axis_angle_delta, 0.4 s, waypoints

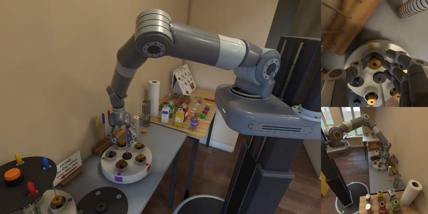R 592 -102 103, -3 -1 -100, -97 -25 3, 36, tips 0 -30 176, 30 36 178, 0 29 179, -30 36 178. Base. Camera 369 643 677, 3 -90 -44, -100 -6 5

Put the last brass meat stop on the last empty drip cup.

position: 0.0 -8.7 13.4; rotation: -0.93 -0.31 0.21 6.4; gripper: 4.3; thumb: 0.0 -0.4 0.0; index: 0.0 -0.4 0.0; middle: 0.0 0.3 -0.1; ring: 0.0 -0.5 0.0
